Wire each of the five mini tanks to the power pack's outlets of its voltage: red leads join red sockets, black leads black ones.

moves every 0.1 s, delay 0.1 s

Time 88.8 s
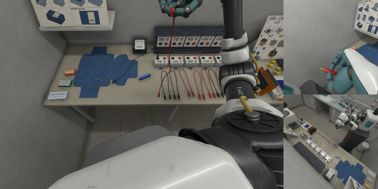C561 R518541328454543422415505553000t518534607i519554609m507545562r490544555l478542550e583584315 E480560

Rt501514493i504484488
hold
hold
hold
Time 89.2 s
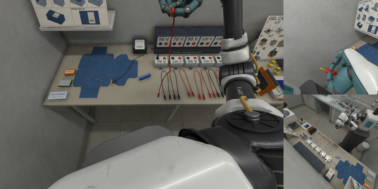C561 R518541328454543422415505553000t518534607i519554608m507545562r490544555l478542550e583584315 E480560

hold
hold
hold
hold
hold
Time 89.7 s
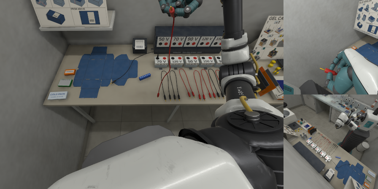C561 R518541328454543422415505553000t518534607i519554608m507545562r490544555l478542550e583584315 E480560

hold
hold
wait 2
R497510499497500499500
R495523500493500497500
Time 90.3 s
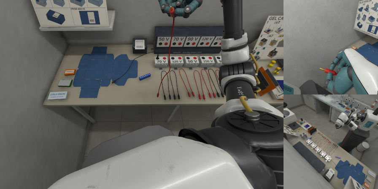C561 R518541328454543422415505553000t518534607i519554608m507545562r490544555l478542550e583584315 E480560

R494537503489502495500
R493542506488505494500
R493545510489508493500
R494544513490510492500t501516491i504483487
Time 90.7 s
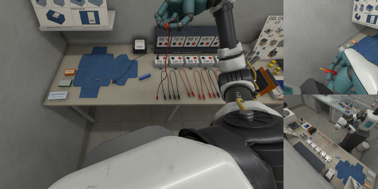C561 R516554330453534419418518555000t518534607i519554608m507545562r490544555l478542550e586592308 E480560

R494543518492512492500t502514492i504484488
R494540522494514492500t502516491i504483487
R495538526495515493500
R496536528496515494500
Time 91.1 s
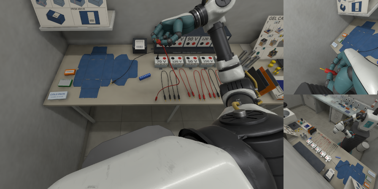C561 R514571337444531423430531564000t518534607i519554608m507545562r490544555l478542550e588596303 E480560

R497533531497515495500t502519489i505480484
R497531534497516496500t503522486i506478481
R497528536495515498500t503525483i506476478
R498526537494515500500t504527481i507474475
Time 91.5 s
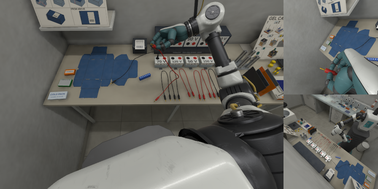C561 R513583350432531434446539574000t518534607i519554608m507545562r490544555l478542550e587599301 E480560

R498521537492513502500t504529478i508473472
R499517534492511504500
R499510522494507503500
R499504509t504527480i508473473
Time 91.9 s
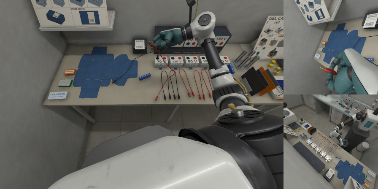C561 R512591363422523442455544578000t518535606i519554608m507545562r490544555l478542550e582601303 E480560

Rt503523485i507475478m500501499r500500499l501501500
R499498497500500500500t502519488i505477481m500501498r500501498l500501499
Rt502515491i505481485
Rt501512493i504483487
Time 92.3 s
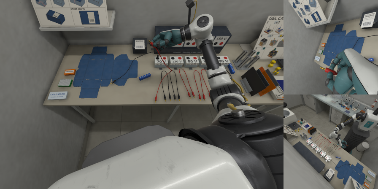C561 R512592365420521444457546578000t518535606i519554608m507546561r490544555l478542550e581602303 E480560

Rm500500501r500500501l501500501
B504499500
B512496500
B522492501
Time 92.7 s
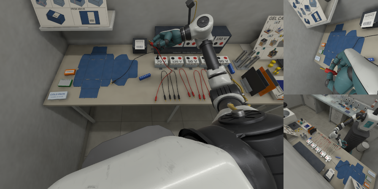C561 R512592366420521444457546578001t518534606i519554608m507546562r490544555l478543550e581602305 E480560

B530489501
B538486501
B543484501
B546483501
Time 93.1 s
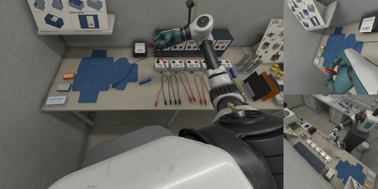C561 R513592366420521444457546578001t518534606i519554608m507546562r490544555l478543550e581602304 E480560

B545484501
B542485501
B537487501
B531489501
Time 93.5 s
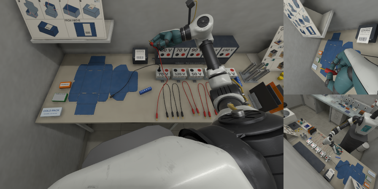C561 R512592365420521444457546578001t518534606i519554608m507546562r490544555l478543550e581602302 E480560

B522492501
B512495501
hold
hold
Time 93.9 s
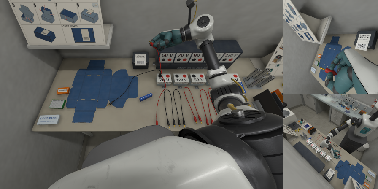C561 R512592364420521444457546578001t518534606i519554608m507546562r490544555l478543550e582602301 E480560

hold
hold
hold
hold
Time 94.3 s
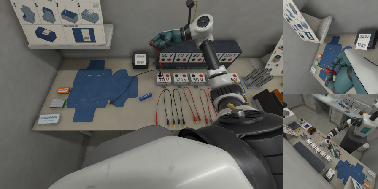C561 R512592365420521444457546578001t518534606i519554608m507546562r490544555l478543550e581602304 E480560

R499499500
hold
hold
hold
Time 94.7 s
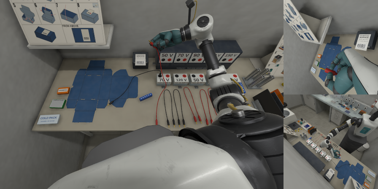C561 R512592365420521444457546578001t518534606i519554608m507546562r490544555l478543550e581602303 E480560

R504505500491507500500
R509512502481514500500
R512517504469522501500
R512517505463526504500
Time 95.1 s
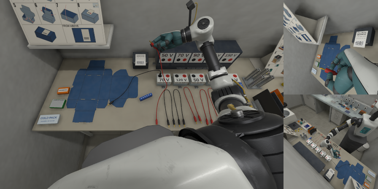C561 R514595366414513450466557574001t518534606i519554608m507546562r490544555l478543550e586602299 E480560

R512518506459529506500
R512519506458530508500
R512519507458530509500
R512520507458529511500
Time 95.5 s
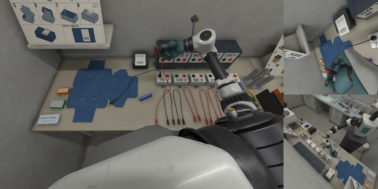C561 R518600370403490480481585550001t518534606i519554608m507546562r490544555l478543550e591603292 E480560

R513520507458529512500
R514521506458529513500
R516523506458529515500
R516524505459528517500
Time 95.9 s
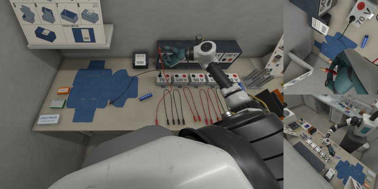C561 R523608375406477527478597507001t518534606i519554608m507546562r490544555l478543550e597602284 E480560

R516525504459528518500
R516525503460528519500
R517526502461528521500t502516491i504484490m500499501r500499500l500499501
R517527502462529522500
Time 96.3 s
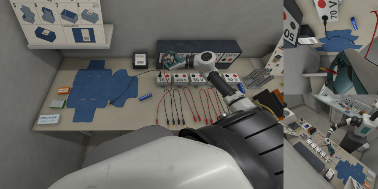C561 R532619378433486573448579467000t518534606i519554608m507546562r490544555l478543550e600603276 E480560

R517528501463529524500
R517528500464529525500
R518531500465529527500
R517532500467528526500
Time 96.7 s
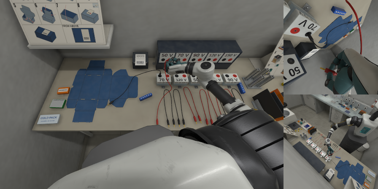C561 R539629380462507592419545463000t518534606i519554609m507545562r490543556l478542551e600605272 E480560

R514532503472525524500
R509528504479520520500
R505518504488513513500
R501507502
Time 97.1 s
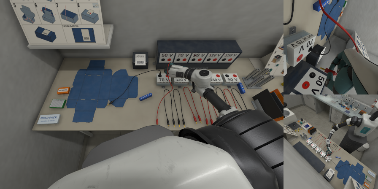C561 R545643381486534593402505483000t518534606i519554609m507545563r490543556l478542551e596610268 E480560

hold
hold
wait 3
R499498501
R499498502
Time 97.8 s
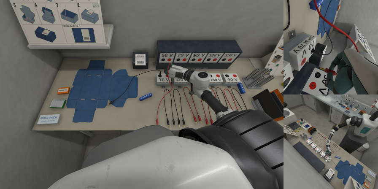C561 R546645381489537592401500488000t518534606i519554609m507545563r490543556l478542551e594611267 E480560

hold
hold
hold
hold
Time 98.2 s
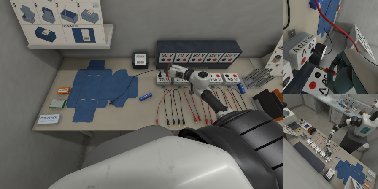C561 R546645382489537592401500488000t518534606i519554609m507545563r490543556l478542551e594611268 E480560

hold
hold
hold
hold
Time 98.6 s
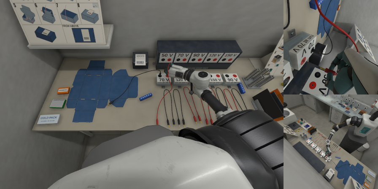C561 R546645382489537592401500488000t518534606i519554609m507545563r490543556l478542551e594611268 E480560

hold
hold
hold
hold
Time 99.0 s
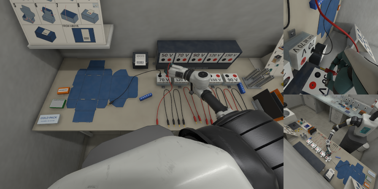C561 R546645382489537592401500488000t518534606i519554609m507545563r490543556l478542551e594611268 E480560

hold
hold
R498513503502500502500
R496526506503500503500
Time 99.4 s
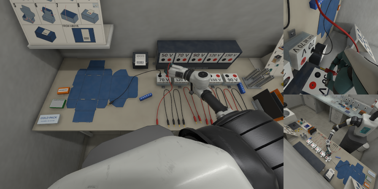C561 R546645382489537592401500488000t518534606i519554609m507545563r490543556l478542551e593612268 E480560

R495533506503501504500
R496527505
R498519502
R499511501
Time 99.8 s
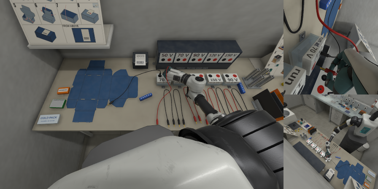C561 R545656384488533593401496489000t518534606i519554609m507545563r490543556l478542551e583619269 E480560

R500506500
R499504499
R499503499
Rt502519489i504480486
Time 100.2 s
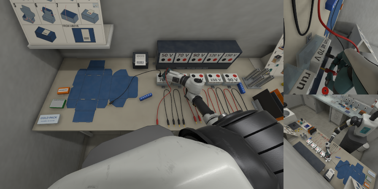C561 R545658384488533594401496488000t518535606i519554609m507545563r490543556l478542551e582620269 E480560

Rt503522486i505478482
Rt504525483i506475479
Rt505527481i507473476
Rt505530477i507471472
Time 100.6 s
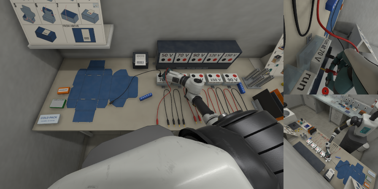C561 R545659384488533594401496488000t517535606i519554609m507545563r490543556l478542551e582620269 E480560

Rt506531476i508471471
R499499500i508470471
R499496500i508469470
R499493500
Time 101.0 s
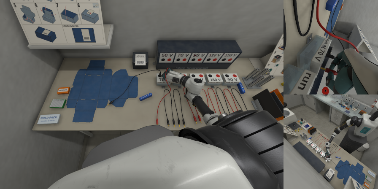C561 R545659384488534593401496489000t517537606i518556610m507545563r490543556l478542551e582619269 E480560

R499491500t505527478i508470473l501500500
R499492499t504524482i507472477m500501498r500501498l500501499
R499495499t504520486i506475481l500501498
Rt503516489i505479485
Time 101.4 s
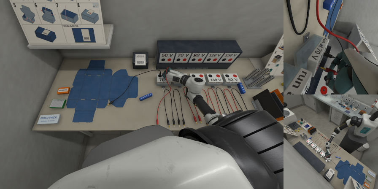C561 R545656384488534593401496489000t517537607i518556610m507546561r490544555l478542550e584619268 E480560

Rt502515491i504480487r499500500l501500500
hold
Rt502517490m500499501r500500501l501499501
R499499500499499499500
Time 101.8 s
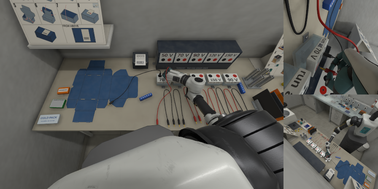C561 R545656384488534593401496489000t518535607i519554610m507546561r490544554l478543549e584619269 E480560

R499501500496499497500
R499502500495500496500
R499503500496500497500
R499504500
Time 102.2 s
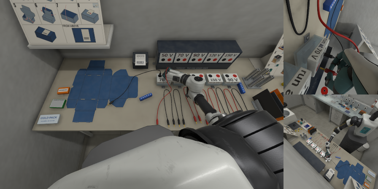C561 R545657384488537592401499488000t518535607i519554610m507545562r490544555l478542550e584618269 E480560

R499504500
R499504499
R499502499
hold
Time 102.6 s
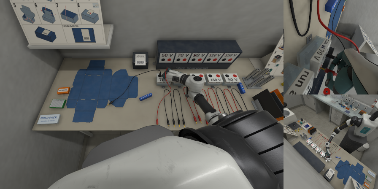C561 R545659384489539591401500488000t518535607i519554610m507545562r490544555l478542550e584618270 E480560

hold
hold
R500504500500500501500
R500508500499500503500
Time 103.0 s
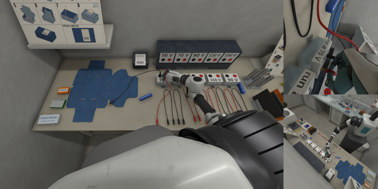C561 R545660384488539591401499488000t518535607i519554610m507545562r490544555l478542550e583618270 E480560

R500511499499500505500t502519488i504481485m500500501r500500501l500500501
R500511499499500506500t503522486i505478482
R500511500499501509500t505525483i506476479
R499510500498501510500t506527480i507473476
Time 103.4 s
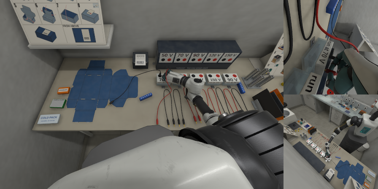C561 R546663384485539591401491488000t516535607i519554610m507545562r490544556l478542551e581620271 E480560

R498508500500500501500t506529478i508472473
R498509500500500491500t507532474i508470469
R498509501500500495500t508531475
R498508502498500506500
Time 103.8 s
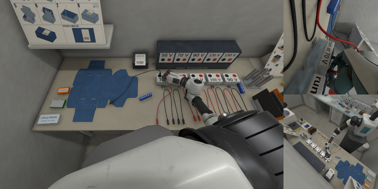C561 R546663385486538591401493488000t514537606i518556610m507545562r490544556l478542551e580620272 E480560

R497507501498500506500
R496507500499501499500
R496506500500501495500
hold
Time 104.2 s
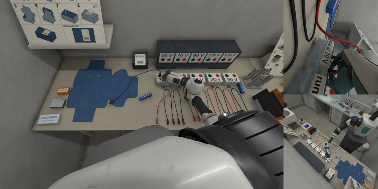C561 R546663385485539591401490488000t514537605i518556609m507545562r490544556l478542551e579620273 E480560

R496506500500500499500
hold
hold
hold
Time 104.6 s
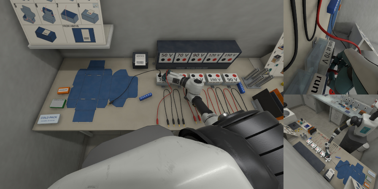C561 R546663385485539591401491488000t514537605i518556609m507545562r490544556l478542551e580620272 E480560

hold
R496502501500500495500t508529478i508470473
R496498501501500491500t507522486i506475480m500499503r500499501l500499501
R496497501501500492500t504507497i502492492m500499506r500498505l501499503
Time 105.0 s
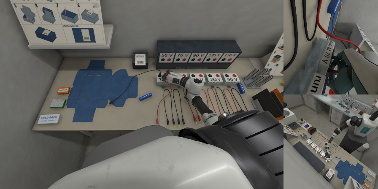C561 R546663384487539591401494488000t514537605i518556609m507545563r490544556l478542551e580620272 E480560

R496497500t503495501i500506498m499499510r500498506l501497506
R498495493t502493502i499508499m499500509l501498507
R499490485t502493502i499509500
R501481480500500499500t501496500i499504500r500500502
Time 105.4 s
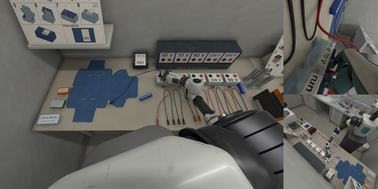C561 R546662382489539591401499488006t517531607i518562607m506544573r490541562l479539558e582619269 E480560

R502473480t500499499l500500501
R500478486t499501499i500499500r500500502
Rr500500502
R498497499t500501500r500499502
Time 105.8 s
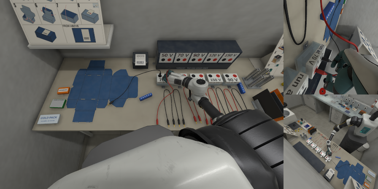C561 R546655376489539591401500488009t517530606i518564607m506544574r490541564l478539559e591615263 E480560

Rr500499502
Rr499499502
hold
hold
R492489489498493500500t499491500i499508500
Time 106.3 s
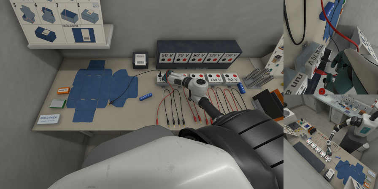C561 R546655376489539591401500488008t518531606i518564607m506544574r489540567l478539559e591614263 E480560

R484481476494486499500t497483506i497519508r501500499
R472479458485479500500t496480512i498518511
R466486446475477501500t497486510i498513509
R466497437465478500500i500506504
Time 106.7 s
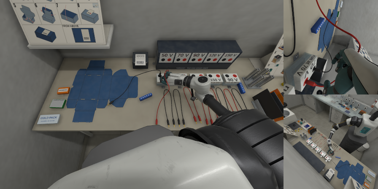C561 R537649362470553579406496467039t514510617i515584618m506544574r490540566l478539559e600607263 E480560

R472506434459482496500t500497501i500502501
R480513433454488491500
R488517434451494486500t501499500
R496519438451501482500
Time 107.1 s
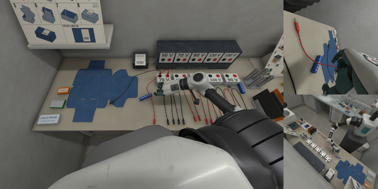C561 R529655336466588533411482458043t514507618i515586619m506544574r490540566l478539559e600605266 E480560

R502521443452506478500
R506522451455510476500
R508523458457513475500
R507524470463515478500
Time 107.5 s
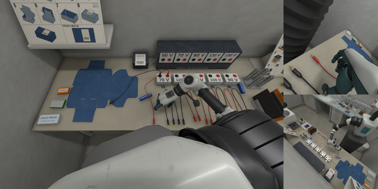C561 R532664315494598480403489477043t515507618i515586619m506544574r490540566l478539559e593612267 E480560

R505523479470514483500
R502515490482509491500
R500506496
hold
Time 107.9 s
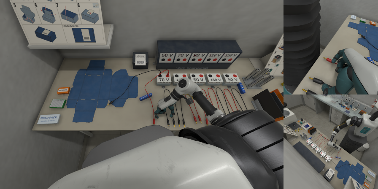C561 R534670308504588453400500492043t515507618i515586619m506544574r490540566l478539559e587617267 E480560

hold
hold
hold
R499500500
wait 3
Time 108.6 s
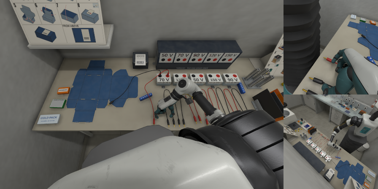C561 R534670308504588453400500492043t515507618i515586619m506544574r490540566l478539559e587617267 E480560

R501504492
R503509484
R503513482
R502514486500499499500
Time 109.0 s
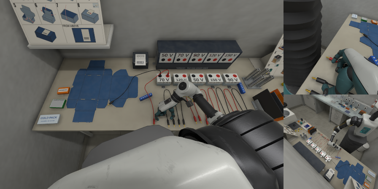C561 R535673304504588453400500491043t515507618i515586619m506544574r490540566l478539559e588617263 E480560

R500512493
R499509497
R494504500
R489501500
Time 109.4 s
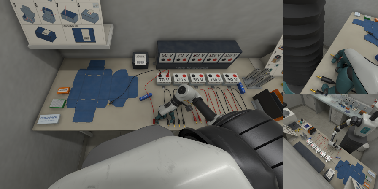C561 R535677302505588453400500491043t515507618i515586619m506544574r490540566l478539559e587618262 E480560

R483500499
R480500498
R480499498
R484499499i500502501
